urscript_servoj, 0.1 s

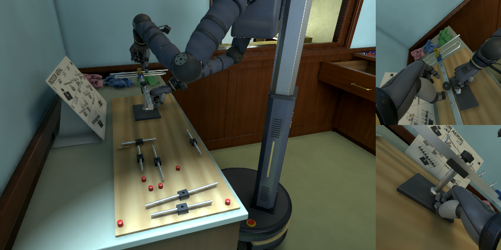R joints 16 -3 -55 66 -12 -23 28, 474 166 791, 26 25 -93, 71 60 36, 0, tips 34 67 99, 20 42 63, 5 40 64, -10 37 58, -22 37 54. L joints 16 44 -18 117 58 -75 -10, 470 215 1010, 0 0 -100, -72 70 0, 24, tips 15 -19 125, 15 -72 125, 6 -44 74, -10 -41 66, -21 -39 60. Torso joints 826. Base. Camera -166 1140 1298, 37 -80 -46, -91 -42 -1
servoj([0.2809, -0.0593, -0.9563, 1.1595, -0.2012, -0.4032, 0.4915]) # right
rq_move(255) # right
set_thumb([0.034, 0.067, 0.099]) # right
set_index([0.020, 0.042, 0.063]) # right
set_middle([0.005, 0.040, 0.064]) # right
set_ring([-0.010, 0.037, 0.058]) # right
set_little([-0.022, 0.037, 0.054]) # right
servoj([0.2863, 0.7695, -0.3168, 2.0486, 1.0037, -1.3123, -0.1701]) # left
rq_move(192) # left
set_thumb([0.015, -0.019, 0.125]) # left
set_index([0.015, -0.072, 0.125]) # left
set_middle([0.006, -0.044, 0.074]) # left
set_ring([-0.010, -0.041, 0.066]) # left
set_little([-0.021, -0.039, 0.060]) # left
set_torso([0.826])
set_base([0.000, 0.000, 0.0000])

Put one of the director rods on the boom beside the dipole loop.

servoj([0.2748, -0.0728, -0.9428, 1.1122, -0.2344, -0.3832, 0.4945]) # right
set_thumb([0.032, 0.058, 0.107]) # right
set_index([0.020, 0.042, 0.064]) # right
set_little([-0.022, 0.037, 0.055]) # right
servoj([0.1113, 0.9046, -0.1782, 2.1117, 1.1171, -1.2414, -0.2230]) # left
rq_move(211) # left
set_thumb([0.015, -0.021, 0.125]) # left
set_index([0.015, -0.070, 0.125]) # left
set_middle([0.006, -0.043, 0.075]) # left
set_ring([-0.010, -0.040, 0.066]) # left
set_little([-0.021, -0.040, 0.060]) # left
set_base([0.000, 0.000, -0.0001])
